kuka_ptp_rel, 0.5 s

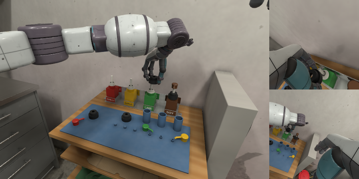R joints 131 70 -52 122 -88 108 -130, 520 -330 509, 0 0 -100, 100 0 0, 119, tips 21 -14 152, 30 130 154, 6 130 155. L joints 118 2 -87 56 56 -108 108, 907 -54 201, -1 0 -100, -48 -88 1, 40, tips 22 -26 153, 30 -86 155, 6 -87 154. Torso joints 451. Camera 255 -270 472, 80 40 -44, 46 -89 2

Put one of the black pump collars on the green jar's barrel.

R: PTP_REL {A1 0.05, A2 -0.02, A3 0.02, A4 0.03, A5 0.03, A6 0.05, A7 0.05}
L: PTP_REL {A1 -0.35, A2 -4.64, A3 0.00, A4 -12.38, A5 -0.36, A6 -0.26, A7 1.01}
L: GRIP(25.9)
